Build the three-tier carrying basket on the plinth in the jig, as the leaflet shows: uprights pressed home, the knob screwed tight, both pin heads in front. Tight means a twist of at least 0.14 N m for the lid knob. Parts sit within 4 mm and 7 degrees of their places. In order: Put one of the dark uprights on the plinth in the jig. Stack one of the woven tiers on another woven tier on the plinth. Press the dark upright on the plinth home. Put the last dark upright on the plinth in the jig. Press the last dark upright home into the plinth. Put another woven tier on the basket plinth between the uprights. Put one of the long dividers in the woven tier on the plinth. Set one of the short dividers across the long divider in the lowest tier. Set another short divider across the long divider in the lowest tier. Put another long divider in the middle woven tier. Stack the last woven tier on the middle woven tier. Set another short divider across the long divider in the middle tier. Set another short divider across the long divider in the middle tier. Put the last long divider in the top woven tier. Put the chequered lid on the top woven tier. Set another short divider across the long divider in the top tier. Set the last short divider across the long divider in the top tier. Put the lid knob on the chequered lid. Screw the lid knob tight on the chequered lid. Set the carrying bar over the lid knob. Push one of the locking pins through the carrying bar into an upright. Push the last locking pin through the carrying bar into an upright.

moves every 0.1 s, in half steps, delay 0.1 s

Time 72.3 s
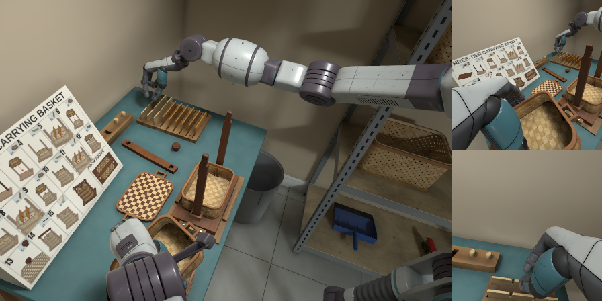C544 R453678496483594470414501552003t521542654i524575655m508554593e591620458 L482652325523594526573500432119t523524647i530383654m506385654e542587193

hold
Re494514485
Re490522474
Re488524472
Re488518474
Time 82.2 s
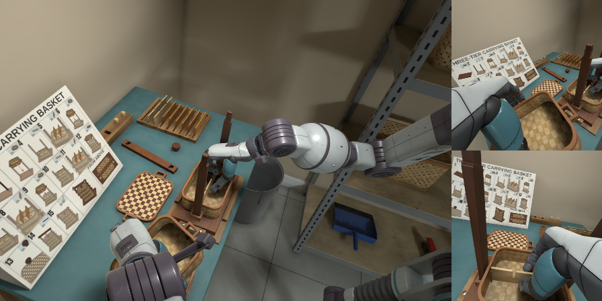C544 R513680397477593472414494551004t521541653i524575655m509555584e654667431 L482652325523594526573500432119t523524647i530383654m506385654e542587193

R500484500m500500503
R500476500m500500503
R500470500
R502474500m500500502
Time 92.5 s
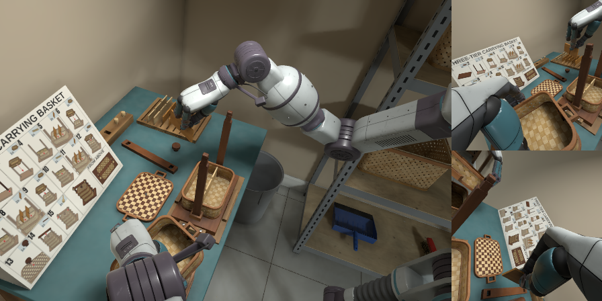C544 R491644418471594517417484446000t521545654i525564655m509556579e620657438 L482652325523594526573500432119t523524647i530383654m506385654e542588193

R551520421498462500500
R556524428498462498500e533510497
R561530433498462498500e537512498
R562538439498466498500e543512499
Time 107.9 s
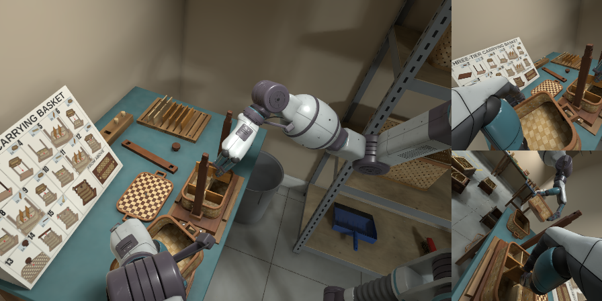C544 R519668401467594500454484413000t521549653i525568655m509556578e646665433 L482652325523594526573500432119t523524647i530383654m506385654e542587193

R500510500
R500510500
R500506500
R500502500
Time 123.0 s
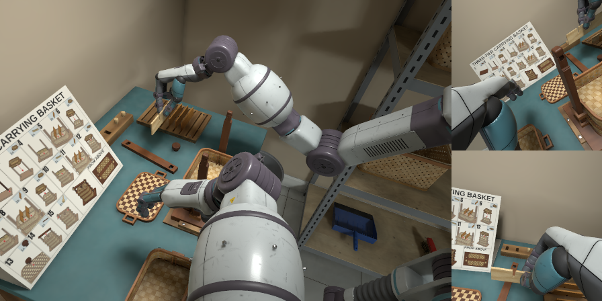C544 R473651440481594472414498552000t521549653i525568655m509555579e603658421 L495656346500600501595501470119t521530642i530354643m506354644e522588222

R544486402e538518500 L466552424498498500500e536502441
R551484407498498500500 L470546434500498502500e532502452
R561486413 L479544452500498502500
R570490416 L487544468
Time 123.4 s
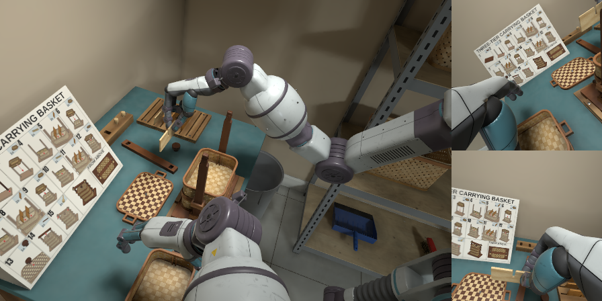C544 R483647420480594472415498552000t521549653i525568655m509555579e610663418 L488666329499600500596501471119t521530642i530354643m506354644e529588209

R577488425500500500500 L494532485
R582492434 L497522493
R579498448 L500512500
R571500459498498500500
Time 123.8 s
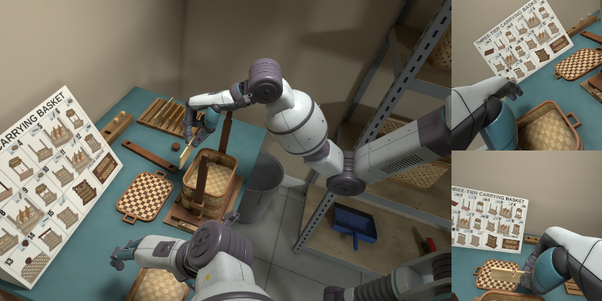C544 R499645404479594472415497552000t521549653i525568655m509555579e620670411 L486673325499600500596501472119t521530642i530354643m506354644e532591206

R555510472t502509498m500501499
R539522484
R519526493
R507522497
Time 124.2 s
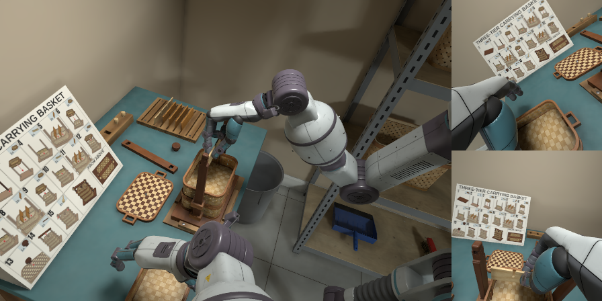C544 R512647397479593471414497552000t521549653i525568655m509556578e631673408 L486674325499600500596501472119t521530642i530354643m506354644e532591206

R500514500
hold
hold
hold
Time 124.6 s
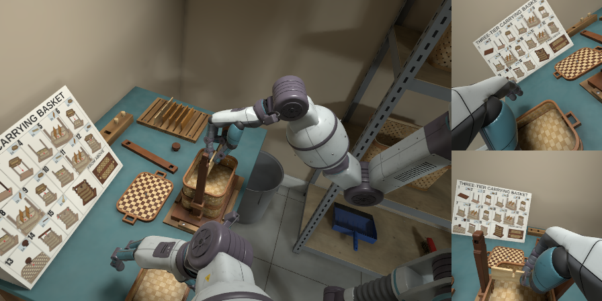C544 R513650397480593471414497551000t521549653i524569655m509556578e634674407 L486674325499600500596501472119t521530642i530354643m506354644e532591206

L500504500t500497502i500503502m500503502
L500508500t500494504i500506504m500506504
L500512500t500491506i500509506m500509506
L500514500t500492505i500504503m500504503
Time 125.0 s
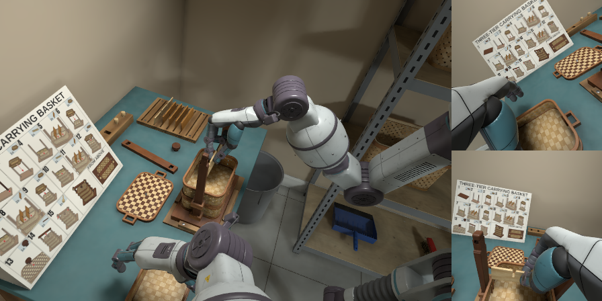C544 R513650397480593471414497551000t521549653i524569655m509556578e634674408 L486675325499600500596501472119t521527644i530357645m506357646e532591206

L500514500i500504503m500504503
L498514502t501501498i500502500m500501500
L498514502500498498500t501491502i500512505m500508503
L500518500t500499500i500500501m500499500
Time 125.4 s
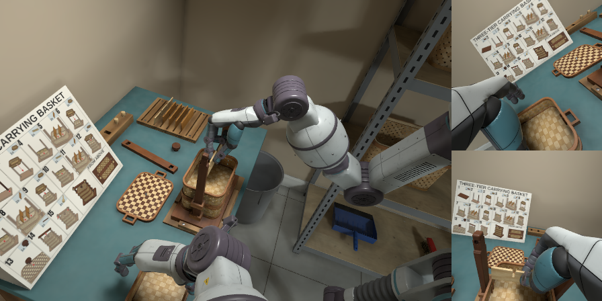C544 R513650397480593471414497551000t521549653i524569655m509556578e634674408 L486678325499600500596501472119t521520648i530364649m506363650e532593207

L500528500500500500500t500491503i500504501m500502500e499506506
L502536500t500483504i500509502m500505501
L500532500t500505499i500498499m500500501
L498528498t500502500i500498500m500498500
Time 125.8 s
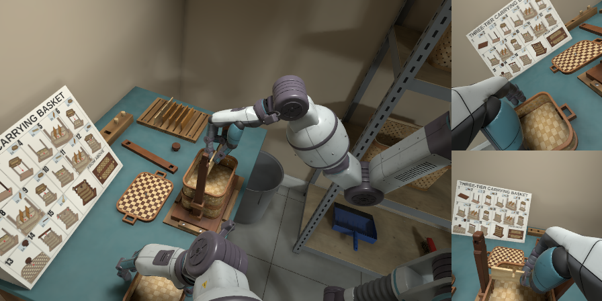C544 R513650397480593471414497551000t521549653i524569655m509556578e634674407 L486684325500600500596500472119t521510651i530371652m506368652e532594208

L498514500t500510498i500494499m500497500
Lt500505499i500497499m500499500
Lt500503499m500499500
hold
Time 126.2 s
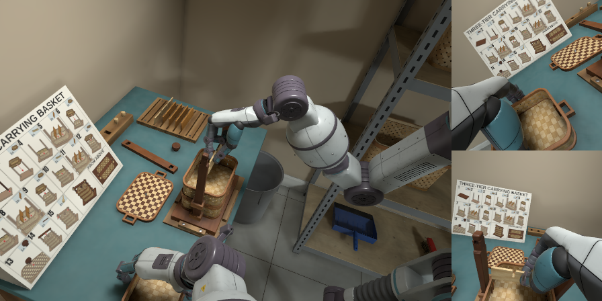C544 R512650397480593471414497551000t521549653i524569655m509556578e634674407 L486686325500600500596500472119t521520649i530365651m506365652e532596209

Li500511504m500510503
Li500516505m500518503
Li500513503m500517502
Li500510502
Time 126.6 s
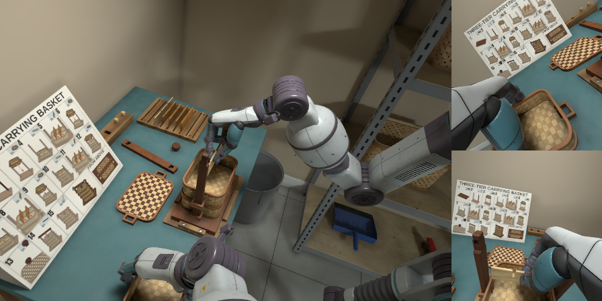C544 R513650397480593471414497551000t521549653i524569655m509556578e634674407 L486686325500600500596500472119t521520649i530376654m506377654e532596209

Li501508501m500509500
Li501509501m500511500
Li501507500m500513499
Lt500497501i500505500m500513499
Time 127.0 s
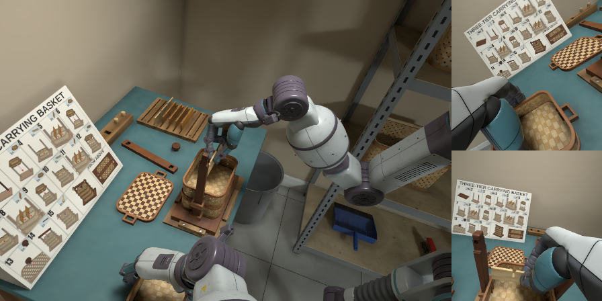C544 R513650397480593471414497551000t521549653i524569655m509556578e634674407 L486686325500600500596500472119t522523648i530382655m506383654e532596209

Li499505499
Lm500511500
hold
hold
L500488500
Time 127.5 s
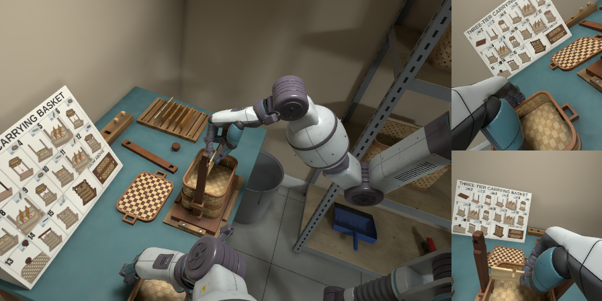C544 R513650397480593471414497551000t521549653i524569655m509556578e634674407 L486686325500600500596500472119t523524647i530384654m506385654e532596209

L500476500
L498458500502502498500
L496444497507506495500e504466478
L492426497513514492500e510450463
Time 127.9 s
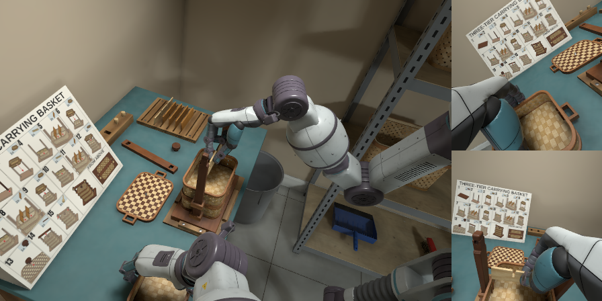C544 R512650397480593471414497551000t521549653i524569655m509556578e634674407 L486682325500600501596500472119t524525647i530384654m505385654e532595207

L492414497520520489500e519444455
L488408498524524488500e524444451
L486412498525526486500e523446457
L486422496525526484500
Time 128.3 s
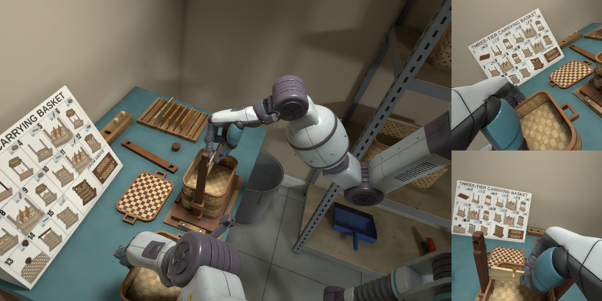C544 R512650397479593471414497551000t521549653i524569655m509556578e634674407 L484664325507599513591498459119t523525647i530384654m505385654e536583199

R500498500502500500500 L485428495525526484500
L488446496525524484500
L488460496523522485500
R500500500 L490472496520518489500
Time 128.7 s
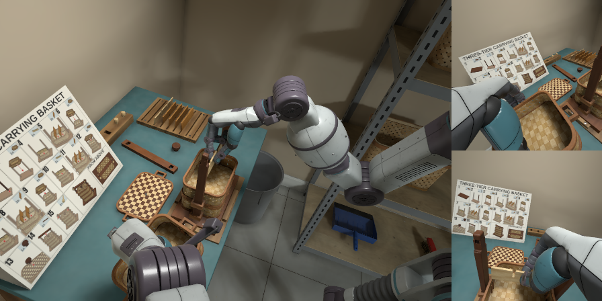C544 R513650397480594472414497551000t521549653i524569655m509556578e634674408 L483650325522594526581497442119t523525647i530384654m505385654e540576193

L492482499515512492500
L496490499511508494500
L496492499507506497500
hold
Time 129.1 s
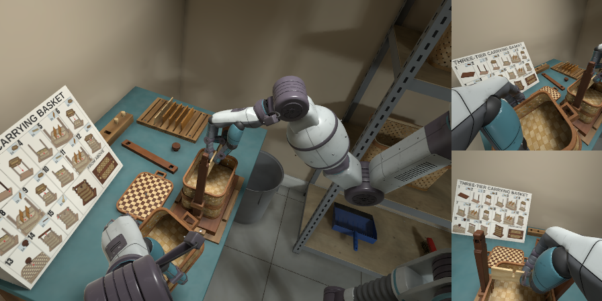C544 R513650397480594472414497551000t521549653i524569655m509556578e634674408 L482645325530589534575500434119t523525647i530384654m505385654e541575191

L500500500500500498500
hold
hold
R500506500498498500500
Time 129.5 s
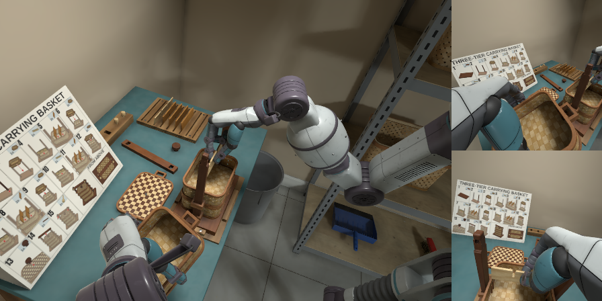C544 R513650397480594472414497551000t521549653i524569655m509556578e634674408 L481645325532588535574500433119t523525647i530384654m505385654e541576191

R502512500498496502500
R502516500500496502500
R502514500
R500514500
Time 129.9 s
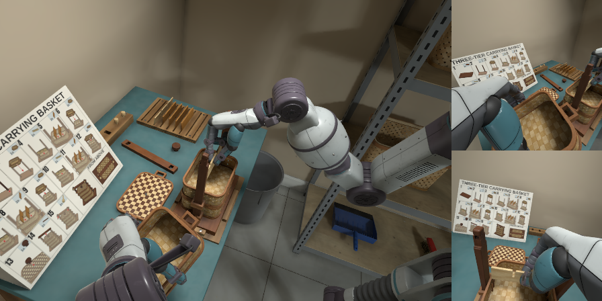C544 R513652397480593470413497550000t521549653i524569655m509556578e636674408 L481645325532588535574500433119t523525647i530384654m505385654e541576191

R500514500
R500514500
R500512500
R500512500
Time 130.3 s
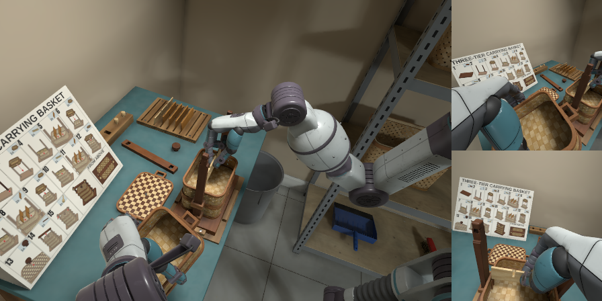C544 R513655397480593470413497549000t521549653i524569655m509556578e638675407 L481645325532588535574500433119t523525647i530384654m505385654e541576191

R500510500
R500510498
R500508498
R500506500
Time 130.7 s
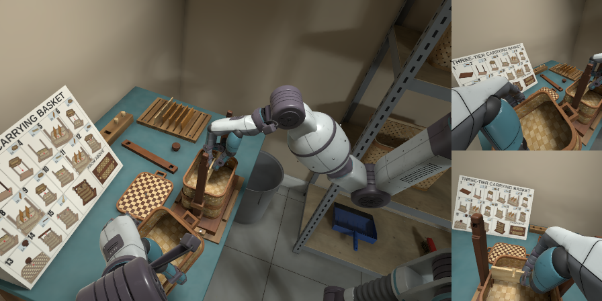C544 R513657397480593470413497549000t521549653i524569655m509556578e640675407 L481645325532588535574500433119t523525647i530384654m505385654e541576191

hold
hold
hold
R500508500
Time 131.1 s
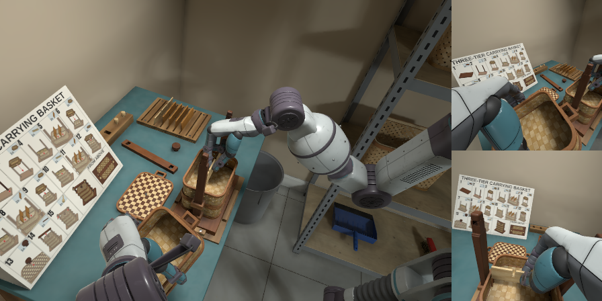C544 R513658397480593470413497549000t521549653i524569655m509556578e640675407 L481645325532588535574500433119t523525647i530384654m505385654e541576191

R500516500
R500522500
R500524500
R500524500
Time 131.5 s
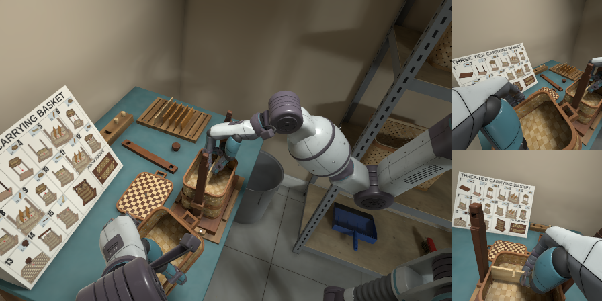C544 R513661397480593470413497549000t521549653i524569655m509556578e642676406 L481645325532588535574500433119t523525647i530384654m505385654e541576191

R500522500
R500516500
R500510500
R500506500
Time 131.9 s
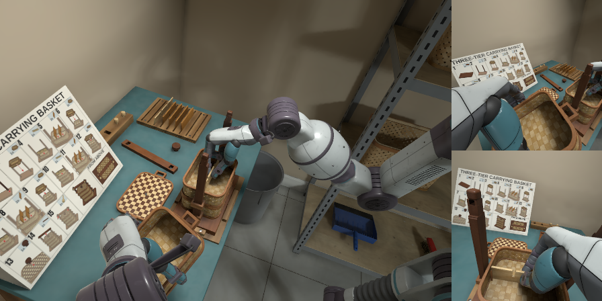C544 R513665397480593470413497549000t521549653i524569655m509556578e645676405 L481645325532588535574500433119t523525647i530384654m505385654e541576191

hold
R500502500
hold
Rt502507498i501493498
Rt501502499i501498499
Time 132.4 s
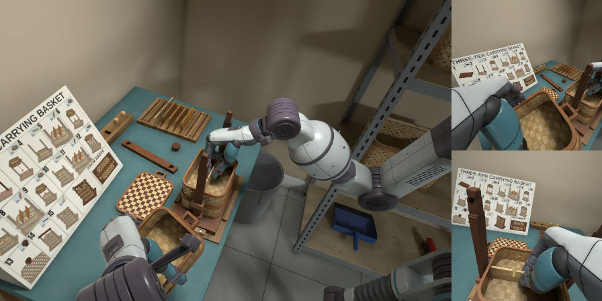C544 R513666397479593470413497549000t521549653i524569655m509556578e645676405 L481645325532588535574500433119t523525647i530384654m505385654e541576191

Rt500499500i500501500
hold
Rt500499500
Rt500499500i500501500
Rt500497500i499503500
Rt500493500i499507500m500498503
Rt500494500i499505500m500500505
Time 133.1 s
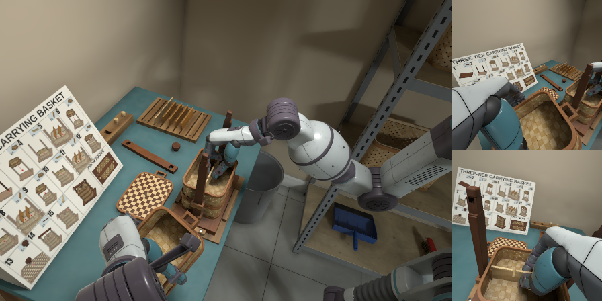C544 R513666397480593470413497549000t521547654i524571655m509556578e645676405 L481645325532588535574500433119t523525647i530384654m505385654e541576191

Rt500497500i500502500m500499510
R500498500i500499500
R500488500m500501505
R500476500m500500503
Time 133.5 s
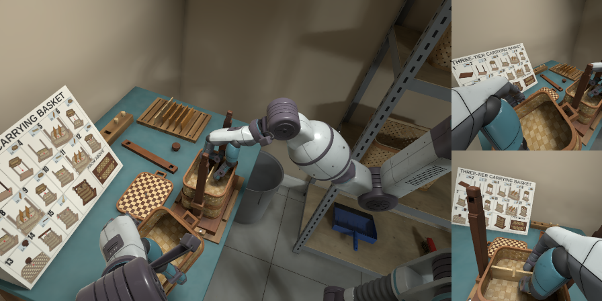C544 R513666397480593470413497549003t521541654i524575655m509554587e645676405 L481645325532588535574500433119t523525647i530384654m505385654e541576191

R500454500m500500503
R500434500
R497412506m500500503
R492400511502500498500
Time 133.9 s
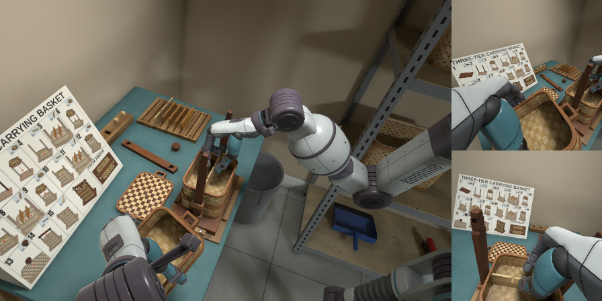C544 R513657397479593470413496550003t521541654i524575655m509555591e640675407 L481645325532588535574500433119t523525647i530384654m505385654e541576191

R484402522504500499500
R478414533504500499500e418464545
R470436550507500497500e429462551
R461460565511500496500
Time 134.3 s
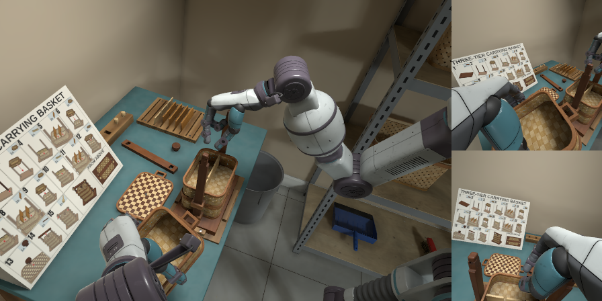C544 R510637401480594473413496550003t521541654i524575655m509555593e623670413 L481645325532588535574500433119t523525647i530384654m505385654e541576191

R453492578513500496500 L500498500
R448518585513500496500
R448540587513502496500
R450550585512502498500
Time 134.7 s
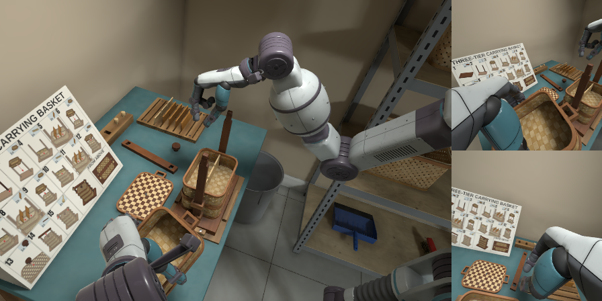C544 R500634417483597481413495549003t521541654i524575655m509555593e614663424 L481645325532588535574500433119t523525647i530384654m505385654e541576191

R456556584512500498500
R464556585514500498500
R479552590519502497500
R494552590521502495500
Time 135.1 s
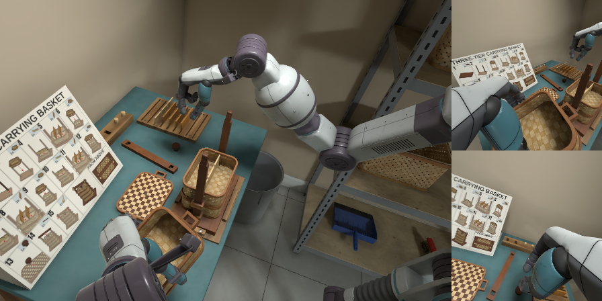C544 R491645436486598490413493549003t521542654i524575655m509555593e615659431 L481645325532588535574500433119t523525647i530384654m505385654e541576191

R502554589525502494500
R504560590530502493500
R502564587532502493500
R498566585530502493500
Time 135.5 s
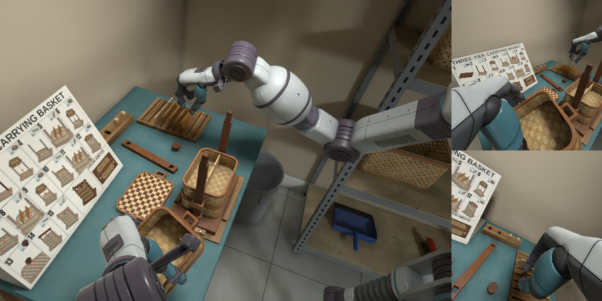C544 R490656456491599507413489548003t521542654i524575655m509555593e620657438 L481645325532588535574500433119t523525647i530384654m505385654e541576191

R496568576528502492500
R497564566525500494500
R499558546519500497500
R499550530512500498500
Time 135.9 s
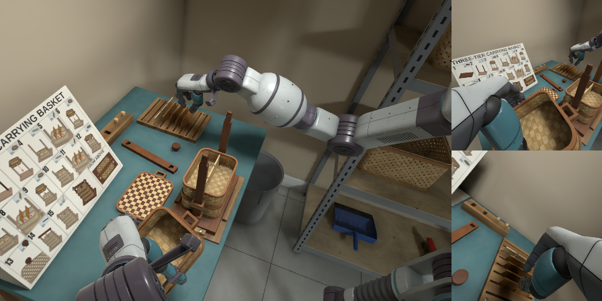C544 R489668472496597524413485547003t521542654i524575655m509555593e623655443 L481645325532588535574500433119t523525647i530384654m505385654e541576191

R500538514
R501526504
R500514500
hold
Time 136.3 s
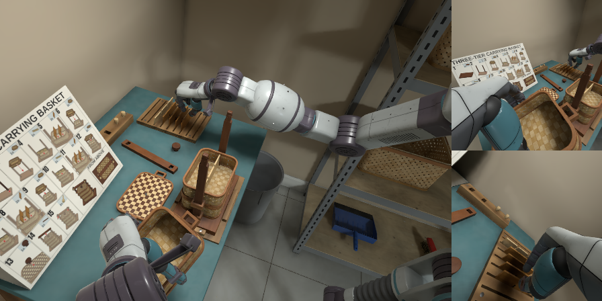C544 R489677478498595532413483546003t521542654i524575655m509555593e625656442 L481645325532588535574500433119t523525647i530384654m505385654e541576191

hold
hold
Re497506491
Re493518468
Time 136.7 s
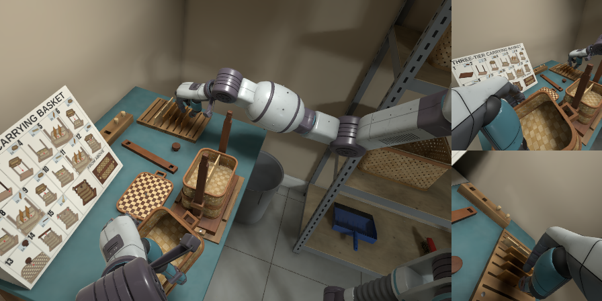C544 R489678478498595532413483546003t521542654i524575655m509555593e625656442 L481645325532588535574500433119t523525647i530384654m505385654e541576191

Re486526451
R500500498e483528443
Re481526440
Re479524442
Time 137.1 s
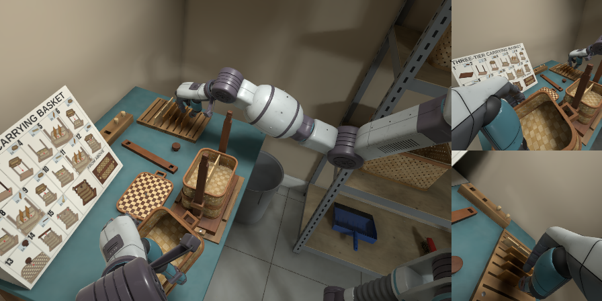C544 R489678478497595531413483545003t521542654i524575655m509555593e623661433 L481645325532588535574500433119t523525647i530384654m505385654e541576191

Re483516457
hold
hold
hold
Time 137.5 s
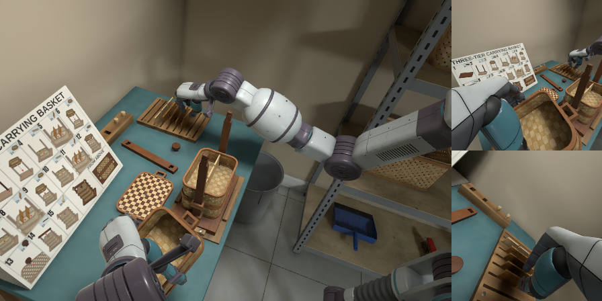C544 R489678478497595531413482546003t521542654i524575655m509555593e620664425 L481645325532588535574500433119t523525647i530384654m505385654e541576191

hold
R502510500
R502520500
R502532500
R500536502502502500500
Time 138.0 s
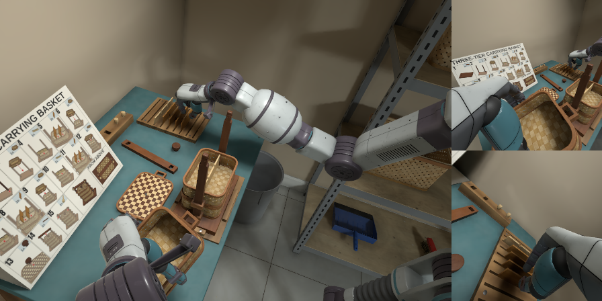C544 R489679478497595532413482546003t521542654i524575655m509555593e620664424 L481645325532588535574500433119t523525647i530384654m505385654e541576191

R498532502
R496520501
R496508501
hold
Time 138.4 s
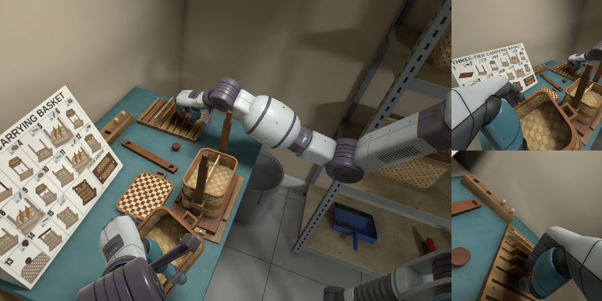C544 R489686478498595532413482546003t521542654i524575655m509555593e621665423 L481645325532588535574500433119t523525647i530384654m505385654e541576191

R500500500
hold
hold
Rt500502500i500498500
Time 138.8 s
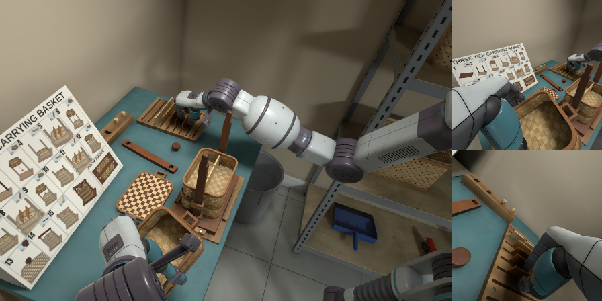C544 R488686478498595532413482546003t521542654i524575655m509555593e621665423 L481645325532588535574500433119t523525647i530384654m505385654e541576191

Rt500506500i501495500
Ri501494500
Rt500506500i501494500
R500498500t500506500i501494500
